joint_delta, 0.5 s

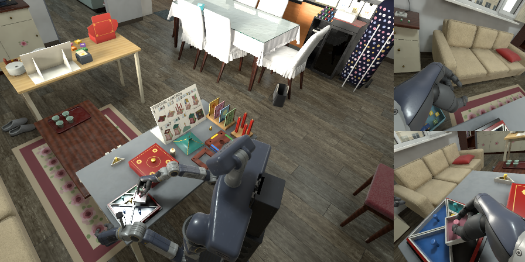R joints 19 20 -49 105 20 -59 58, 495 56 99, 7 74 -66, 100 -9 1, 3, tips 15 33 124, 16 58 125, 7 45 63, -10 43 56, -22 42 51. L joints 43 10 -33 113 -6 -61 77, 550 302 111, 72 -33 -61, -41 -91 1, 13, tips 15 -27 124, 15 -67 126, 7 -44 74, -10 -40 66, -21 -39 59. Torso joints 535. Base. Camera -6 542 1315, 25 -64 -73, -91 -42 5

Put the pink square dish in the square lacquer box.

R506477497486499526480497t501508498i501492498m500500500r500500500l501499501 L500500500500500500500499t500500500i500501500m500500499r500500499l500500499 B500500500
